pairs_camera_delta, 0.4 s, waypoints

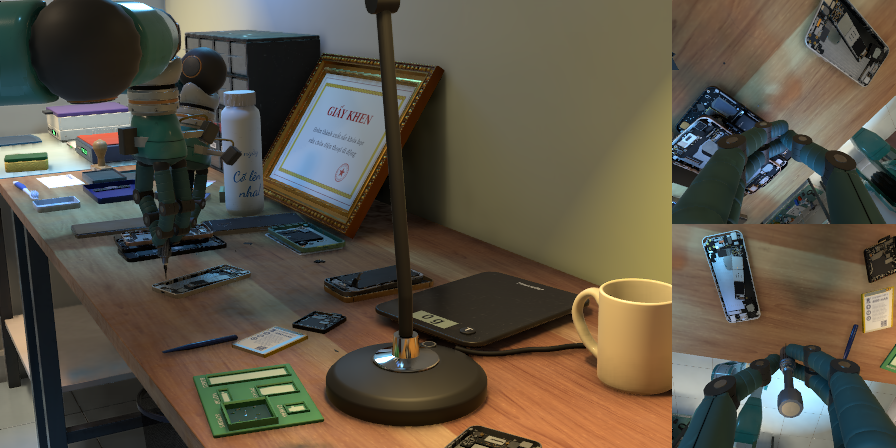R -214 9 1140, 2 97 24, 63 17 -75, 4, tips 0 -11 145, 12 10 146, -12 11 146. L -242 1 1399, -18 98 0, -34 -6 -94, 0, tips 0 5 145, 12 -3 147, -12 -5 146. Base. Camera 391, -2 -97 -25

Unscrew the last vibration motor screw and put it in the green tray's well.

R: position x=-26 y=-20 z=+86 rotation rx=+0.3 ry=+0.0 rz=-0.1 grip=-4 thumb thumb_x=+0 thumb_y=+21 thumb_z=-11 index index_x=+0 index_y=-16 index_z=-8 middle middle_x=+0 middle_y=-16 middle_z=-7 | L: position x=+0 y=+0 z=+0 rotation rx=+0.0 ry=+0.0 rz=+0.0 thumb thumb_x=+0 thumb_y=-2 thumb_z=+0 index index_x=+0 index_y=+2 index_z=-1 middle middle_x=+0 middle_y=+1 middle_z=-1 | base forward=+0 left=+0 turn_left=+0.0
